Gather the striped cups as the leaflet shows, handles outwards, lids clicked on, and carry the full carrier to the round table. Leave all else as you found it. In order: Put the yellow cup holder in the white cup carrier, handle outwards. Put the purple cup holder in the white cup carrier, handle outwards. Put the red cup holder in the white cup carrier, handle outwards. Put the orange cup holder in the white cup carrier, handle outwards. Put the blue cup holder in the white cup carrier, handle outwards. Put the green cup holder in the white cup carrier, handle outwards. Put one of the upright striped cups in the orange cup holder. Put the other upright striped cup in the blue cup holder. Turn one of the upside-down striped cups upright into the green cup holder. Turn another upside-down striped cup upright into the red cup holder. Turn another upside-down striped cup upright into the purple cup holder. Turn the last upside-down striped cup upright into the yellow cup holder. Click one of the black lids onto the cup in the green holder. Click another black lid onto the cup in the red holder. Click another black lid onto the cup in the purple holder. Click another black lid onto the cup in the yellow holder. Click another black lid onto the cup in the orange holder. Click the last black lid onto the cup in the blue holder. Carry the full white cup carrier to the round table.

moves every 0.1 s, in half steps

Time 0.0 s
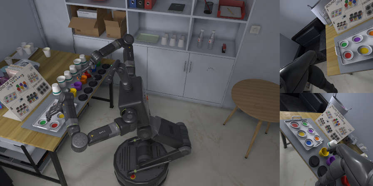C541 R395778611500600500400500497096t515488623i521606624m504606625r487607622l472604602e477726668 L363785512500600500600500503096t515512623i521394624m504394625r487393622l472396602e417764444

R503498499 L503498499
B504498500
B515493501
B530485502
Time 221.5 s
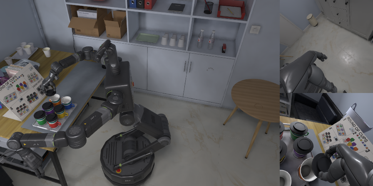C541 R320797595500600500408500461052t515513624i523580626m506581625r490542559l478540553e393752665 L353789415475596507415474545093t515507624i524399626m506399626r490459566l478461559e420737434

R533516488
R537520485t501508500m500497500
R527524487t501509499
R515526495r500500499l500501499
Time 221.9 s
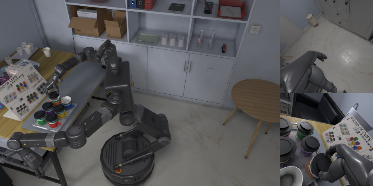C541 R327801592500600500408500461052t515513625i523580626m506581625r490542559l479540553e394754666 L353789415475596507415474545093t515507624i524399626m506399626r490459566l478461559e420737434

R504522500t501507499
R502520501t501506499
R501518503l500500501
R501518503t500506500r500500501
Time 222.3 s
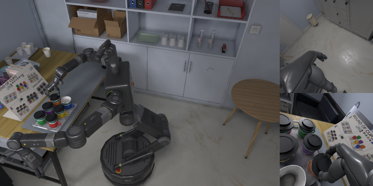C541 R327806591500600500408500461052t516513624i523580626m506581625r490542558l478541553e395756666 L353789415475596507415474545093t515507624i524399626m506399626r490459566l478461559e420737434

R501522503t500507500
R504526502
R503528503
R503524503
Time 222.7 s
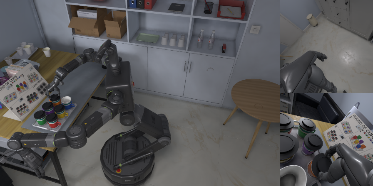C541 R327807591499600499408498461052t515512624i523579626m506580625r490542559l478541553e395757666 L353789415475596507415474545093t515507624i524399626m506399626r490459566l478461559e420737434

R502510505
R503494503e498488499
R503482503
R504474502
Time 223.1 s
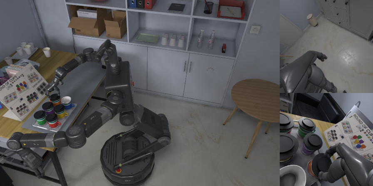C541 R327806591500600500408500461052t515513624i523580626m506580625r490542559l478541553e395755666 L353789415475597507415474545093t515507624i524399626m506399626r490459566l478461559e420737434

R504478502t500506499m500497499
hold
Rt500505500
Rm500497500l501499500
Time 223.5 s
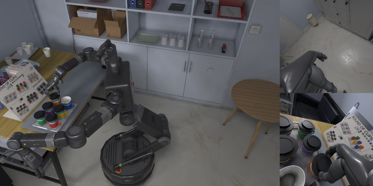C541 R327803591500600500408500461052t515513624i523580626m506580625r490542559l478541553e395754666 L353789415475596507415474545093t515507624i524399626m506399626r490459566l478461559e420737434

Rr500499501
hold
R503504503t500503500i500498500m500499500
R503516503t500500499i500501500m500500499r500501499l500501500
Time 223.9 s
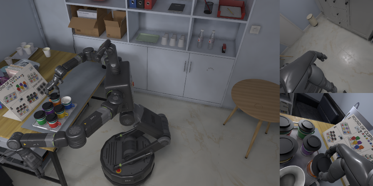C541 R327804591500600500408500461053t515512625i523580626m506580625r490541560l479540554e395755666 L353789415475596507415474545093t515507624i524399626m506399626r490459566l478461559e420737434

R501520503t500499500m500501500
Rt500498500i500502500m500502500
R502492501t500498500i500502500m500503500
R504472502t500497500i500503500m500503500
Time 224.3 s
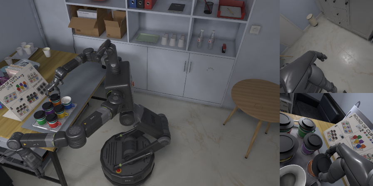C541 R327806591500600500408500461057t515510624i523582626m506582625r490542559l479541554e395756666 L353789415475596507415474545093t515507624i524399626m506399626r490459566l478461559e420737434

R512462518500504500500t500492500i500509500m500508500r500500502l500499502
R529466549500508500500i500509500m500508500r499500503l500498503
R548480578500510500500r500498505l500498503
R558494595500512500500l501499503
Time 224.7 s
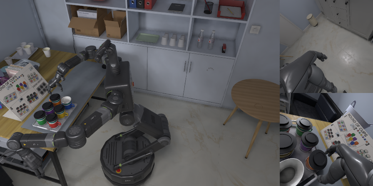C541 R332800599500600500406500465073t515502624i523591626m506591625r490542562l478539556e401753673 L353789415475596507415474545093t515507624i524399626m506399626r490459566l478461559e420737434

R562506601500514500500r500499503
R563510604501514498500r500500502l500500502e592488566
R563510604501514498500
R562510601498514499500l500500501
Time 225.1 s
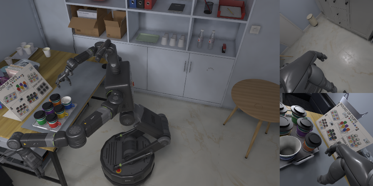C541 R344802620500600500403500475074t515502624i523591626m506591625r490541565l478539559e419751687 L353789415475596507415474545093t515507624i524399626m506399626r490459566l478461559e420737434

R562514601498514499500
R562514601501514498500
R564512602501514498500
R562510601500514500500
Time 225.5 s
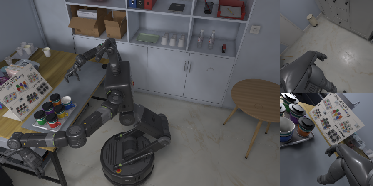C541 R357805641500600500401500485074t515502624i523591626m506591625r490541566l479539559e441748695 L353789415475596507415474545093t515507624i524399626m506399626r490459566l478461559e420737434

R562512601500514500500
R564512602500514500500
R564512602501514498500e600478498
R562512601501514498500
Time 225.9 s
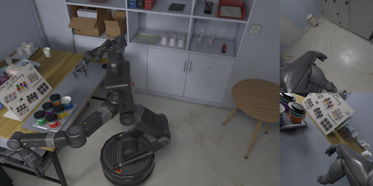C541 R369807661500600500400500494074t515502624i523591626m506591625r490541566l479539559e463743696 L353789415475596507415474545093t515507624i524399626m506399626r490459566l478461559e420737434

R560512601500516500500
R564514602500516500500
R563512604500514500500
R562512601500514500500e560482480
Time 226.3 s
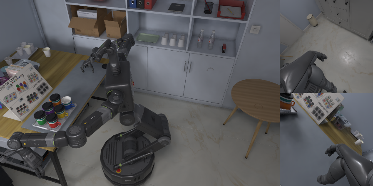C541 R382810682500600500400500505074t515502624i523591626m506591625r490541566l479539559e480738693 L353789415475596507415474545093t515507624i524399626m506399626r490459566l478461559e420737434

R560512601500514500500e556488480
R560512601500514500500e549492481
R562512601501514498500e539494484
R561512603501516498500e534500486
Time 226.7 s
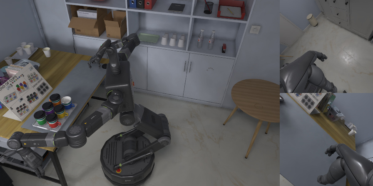C541 R394813703500600500401500515074t515502624i523591626m506591625r490541566l479539559e490736690 L353789415475596507415474545093t515507624i524399626m506399626r490459566l478461559e420737434

R560512601500514500500e529510488
R561512603500514500500e526520489
R558510595500514500500
R553510587500512500500
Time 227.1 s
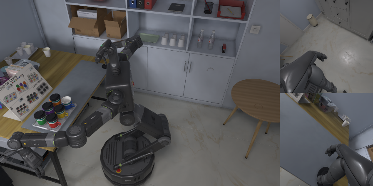C541 R406815723500600499403500525074t515502624i523591626m506591625r490541566l479539559e495739687 L353789415475596507415474545093t515507624i524399626m506399626r490459566l478461559e420737434

R543508570502510501500
R531506552503508499500
R517502531
hold
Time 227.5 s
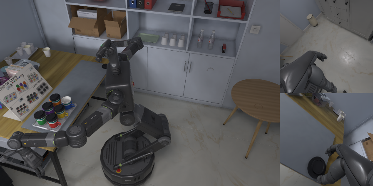C541 R413817734500600500405500530074t515502624i523591626m506591625r490541566l479539559e496743687 L353789416475596507415474545093t515507624i524399626m506399626r490459566l478461559e420737434

hold
hold
hold
hold
R497498497
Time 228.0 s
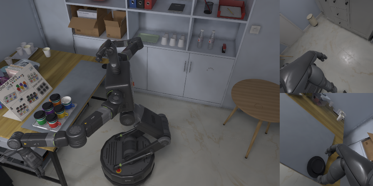C541 R413817735500600500405500530074t515502624i523591626m506591625r490541566l479539559e496743687 L353789415475596507415474545093t515507624i524399626m506399626r490459566l478461559e420737434

hold
hold
hold
R498512499
R498528499
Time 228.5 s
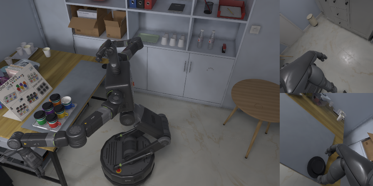C541 R413818734500600500405500530074t515502624i523591626m506591625r490541566l479539559e496743687 L353789415475596507415474545093t515507624i524399626m506399626r490459566l478461559e420737434

R498542499
R498548499
R499546497
R499534497
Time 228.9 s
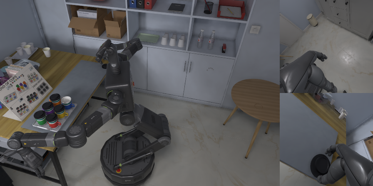C541 R413827734500600500405500530074t515502624i523591626m506591625r490541566l479539559e494746688 L353789416475596507415474545093t515507624i524399626m506399626r490459566l478461559e420737434

hold
R498504499
hold
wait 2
Rt500506500i500496500m500494500
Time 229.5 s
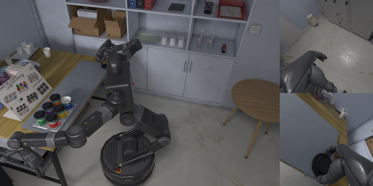C541 R413829734500600500405500530074t515502624i523591626m506591625r490541566l479539559e493747689 L353789415475596507415474545093t515507624i524399626m506399626r490459566l478461559e420737434

Rt500511500i500491500m500489500
Rt500511500i500490500m500490500
Rt500504500i500497500m500499500
Rt500496500i500497500m500503500
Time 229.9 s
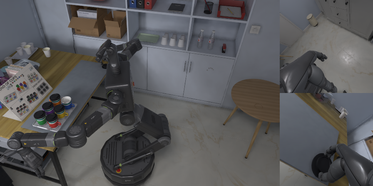C541 R413829734500600500405500530057t515511624i523583626m506583625r490541566l479539559e493747689 L353789415475596507415474545093t515507624i524399626m506399626r490459566l478461559e420737434

Rt501513499i500494499m500493499r500500499l500500499
Rt502530495i499486498m500484497r500500497l501500498
Rt504541489i499481497m499479495l501500497
R500490500t503532492i499485497m500484496r500500497
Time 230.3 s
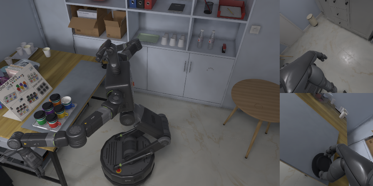C541 R413829734500600500405500530050t515515624i524580625m506580625r490541563l479539557e493747689 L353789415475596507415474545093t515507624i524399626m506399626r490459566l478461559e420737434

R498472499t502525495i499487498m500486497r500500497l501501497
R491458481500504500500t501517497i499491499m500489498
R479454450500508500500t500512499i499494500m500492499r500500497l500500498
R469462422500510500500t500509499i499495500m500494499l500500498e497432497
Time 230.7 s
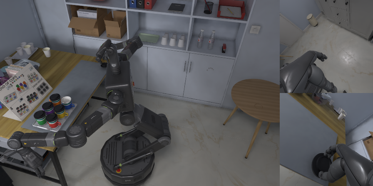C541 R410822728500600500406500533051t515513625i524579625m506580625r491540560l479539554e494741688 L353789416475596507415474545093t515507624i524399626m506399626r490459566l478461559e420737434

R461470406498512499500t500507500i499497500m500495500r500501497e493440497
R456478397498514499500t500505500i499498500m500497500l500501499e492464499
R454480392498514499500t500504500r499501500l500501500e500496500
R454480392500516500500i500499500m501498500r499500502l500501502
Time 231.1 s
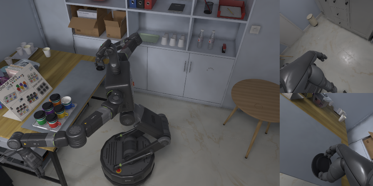C541 R402817707501600500409501541053t515512625i524580626m506580626r490541558l479540553e493733688 L353789415475596507415474545093t515507624i524399626m506399626r490459566l478461559e420737434

R453478389499516502500i500498500r500500503l500500502
R454480392499516502500t500506499m500497499
R452478391500516500500
R452478391500516500500e439534527
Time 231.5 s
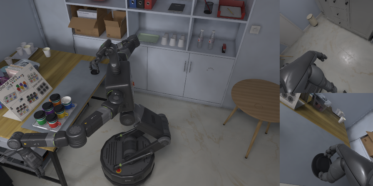C541 R393813685500600500414500551052t515512624i524580626m506580625r490541561l478540555e488739690 L353789415475596507415474545093t515507624i524399626m506399626r490459566l478461559e420737434

R453480389500516500500
R453482388498516499500t500505500
R453480389498516499500
R454480392500516500500
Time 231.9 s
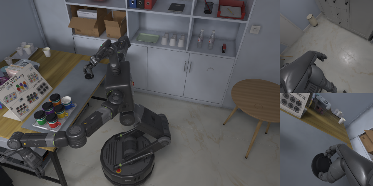C541 R383809663499600500421500561053t515512624i524580626m506580625r490541561l478540555e468745696 L353789415475596507415474545093t515507624i524399626m506399626r490459566l478461559e420737434

R455480390500516500500t500506500
R455480390501514498500i499497500
R455480388499514497500t500507500r500500499e326508465
R455480390500516500500m501496499e329500447
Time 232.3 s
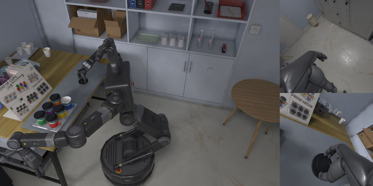C541 R374805641500600499427500569052t515512625i524580626m506580625r490541560l478540555e435748694 L353789415475596507415474545093t515507624i524399626m506399626r490459566l478461559e420737434

R455478390500516500500e337496428
R456480391500516500500e351498415
R456480391500514500500e366484401
R455480388500514500500l500500499e378458393
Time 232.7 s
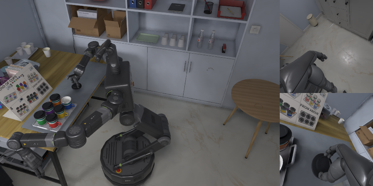C541 R365802618500600500436500576052t515512625i524580626m507580625r490541560l478540555e405747677 L353789415475596507415474545093t515507624i524399626m506399626r490459566l478461559e420737434

R457478389498514499500e396436385
R459478396500514500500e417428386
R462478404500514500500e436424383
R468484420500512500500e457432400
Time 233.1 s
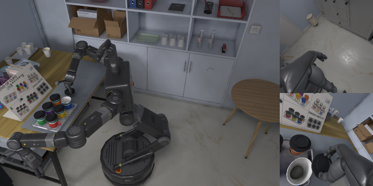C541 R356798598500600500444500583052t515512625i524580626m507580625r490541560l478540554e387733654 L353789415475596507415474545093t515507624i524399626m506399626r490459566l478461559e420737434

R478488443498508499500e475452425
R487492464497504501500e487474453
R494494484e494492478
hold
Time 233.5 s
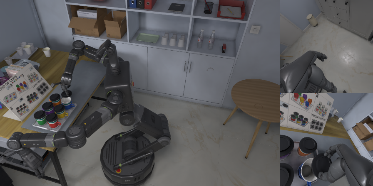C541 R353796591500600500446500584052t515512625i524580626m507580625r490541560l478540554e383726643 L353789415475596507415474545093t515507624i524399626m506399626r490459566l478461559e420736434

R503500503500500500500
hold
R502498501
R499502493
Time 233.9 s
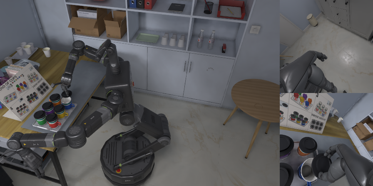C541 R353797591500600500446500584052t515512625i524580626m507580625r490541560l478540554e383726643 L353789415475596507415474545093t515507624i524399626m506399626r490459566l478461559e420736434

R495508485
R493516475
R491522468
R495524474
